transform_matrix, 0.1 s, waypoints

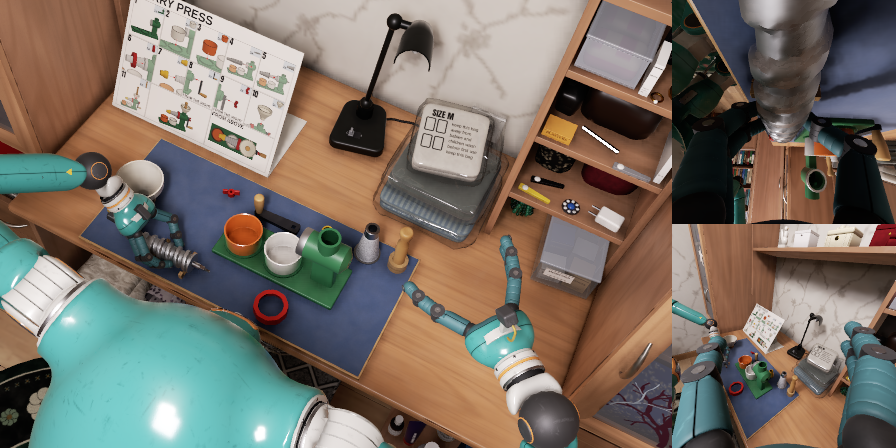R 311 -285 515, 66 75 -7, 74 -64 20, 126, tips 0 -75 146, 12 74 147, -12 74 147. L 356 267 39, 0 -67 -74, 100 0 0, 35, tips 0 26 144, 12 -25 146, -12 -26 146. Base. Camera -273 -296 1442, 51 18 -84, 44 -89 8
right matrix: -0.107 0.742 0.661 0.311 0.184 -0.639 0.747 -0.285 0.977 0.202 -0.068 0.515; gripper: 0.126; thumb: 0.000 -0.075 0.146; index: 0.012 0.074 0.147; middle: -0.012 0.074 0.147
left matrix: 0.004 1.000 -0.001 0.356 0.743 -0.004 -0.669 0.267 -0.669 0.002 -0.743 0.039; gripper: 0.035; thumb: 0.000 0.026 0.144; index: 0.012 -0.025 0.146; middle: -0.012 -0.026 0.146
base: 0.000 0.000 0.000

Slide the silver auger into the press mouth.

right matrix: -0.106 0.742 0.662 0.311 0.185 -0.640 0.746 -0.285 0.977 0.202 -0.069 0.516
left matrix: 0.004 1.000 0.001 0.356 0.740 -0.002 -0.672 0.267 -0.672 0.003 -0.740 0.044; gripper: 0.021; thumb: 0.000 -0.009 0.127; index: 0.012 0.003 0.135; middle: -0.012 0.003 0.135
base: 0.000 0.000 -0.001
